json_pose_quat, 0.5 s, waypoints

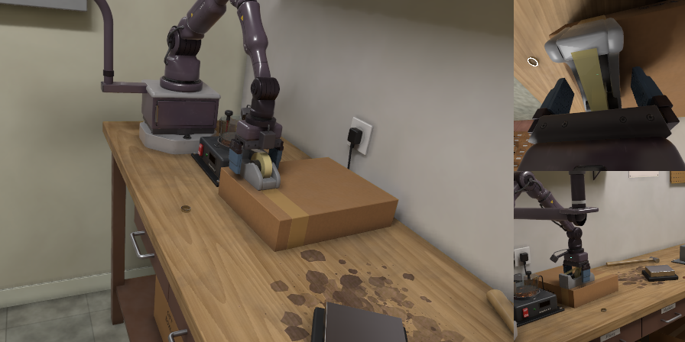R 449 60 107, 0 0 -100, -11 99 0, 94. Camera 1310 -374 497, -82 42 -39, 40 91 13
{"arm": {"position": [0.449, 0.060, 0.107], "rotation": [0.000, 0.054, -0.999, 0.001], "gripper": 0.094}}

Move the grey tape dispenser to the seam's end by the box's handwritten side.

{"arm": {"position": [0.449, 0.060, 0.186]}}
